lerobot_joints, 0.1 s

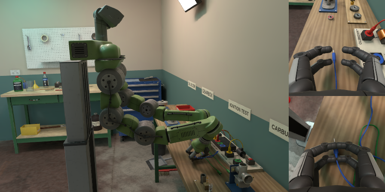R joints 8 -3 52 52 93 -149 46, 488 -128 19, -16 52 -84, 96 29 0, 0, tips 18 -4 130, 18 5 131, -18 5 127, -18 -7 127. L joints -27 20 39 33 10 -145 -106, 552 151 51, 1 77 -64, 100 -1 0, 21, tips 18 19 131, 18 -19 131, -18 -19 131, -18 19 131. Torso joints 729. Base. Camera 147 -1241 585, 8 98 -20, 100 -8 -3
{"right_j1.pos": 7.6, "right_j2.pos": -2.8, "right_j3.pos": 52.2, "right_j4.pos": 52.3, "right_j5.pos": 93.2, "right_j6.pos": -149.0, "right_j7.pos": 46.4, "right_grip.pos": 0, "right_thumb_x.pos": 18.4, "right_thumb_y.pos": -4.1, "right_thumb_z.pos": 130.3, "right_index_x.pos": 18.4, "right_index_y.pos": 4.7, "right_index_z.pos": 131.0, "right_middle_x.pos": -18.4, "right_middle_y.pos": 5.3, "right_middle_z.pos": 127.2, "right_ring_x.pos": -18.4, "right_ring_y.pos": -6.6, "right_ring_z.pos": 127.2, "left_j1.pos": -27.0, "left_j2.pos": 20.0, "left_j3.pos": 38.7, "left_j4.pos": 33.0, "left_j5.pos": 10.0, "left_j6.pos": -144.7, "left_j7.pos": -105.8, "left_grip.pos": 17, "left_thumb_x.pos": 18.4, "left_thumb_y.pos": 18.7, "left_thumb_z.pos": 130.8, "left_index_x.pos": 18.4, "left_index_y.pos": -18.6, "left_index_z.pos": 130.6, "left_middle_x.pos": -18.4, "left_middle_y.pos": -18.9, "left_middle_z.pos": 130.7, "left_ring_x.pos": -18.4, "left_ring_y.pos": 19.0, "left_ring_z.pos": 130.9, "t1.pos": 729.0, "forward.pos": 0.0, "left.pos": 0.0, "turn_left.pos": 0.0}

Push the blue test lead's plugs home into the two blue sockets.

{"right_j1.pos": 7.6, "right_j2.pos": -2.7, "right_j3.pos": 52.2, "right_j4.pos": 52.3, "right_j5.pos": 93.2, "right_j6.pos": -149.0, "right_j7.pos": 46.4, "right_grip.pos": 0, "right_thumb_x.pos": 18.4, "right_thumb_y.pos": 18.9, "right_thumb_z.pos": 108.3, "right_index_x.pos": 18.4, "right_index_y.pos": -30.3, "right_index_z.pos": 95.0, "right_middle_x.pos": -18.4, "right_middle_y.pos": -26.7, "right_middle_z.pos": 99.2, "right_ring_x.pos": -18.4, "right_ring_y.pos": 25.4, "right_ring_z.pos": 100.2, "left_j1.pos": -27.0, "left_j2.pos": 20.0, "left_j3.pos": 38.7, "left_j4.pos": 33.0, "left_j5.pos": 10.0, "left_j6.pos": -144.7, "left_j7.pos": -105.8, "left_grip.pos": 17, "left_thumb_x.pos": 18.4, "left_thumb_y.pos": 19.4, "left_thumb_z.pos": 131.6, "left_index_x.pos": 18.4, "left_index_y.pos": -18.8, "left_index_z.pos": 130.8, "left_middle_x.pos": -18.4, "left_middle_y.pos": -19.0, "left_middle_z.pos": 131.0, "left_ring_x.pos": -18.4, "left_ring_y.pos": 18.9, "left_ring_z.pos": 130.9, "t1.pos": 729.0, "forward.pos": 0.0, "left.pos": 0.0, "turn_left.pos": 0.0}
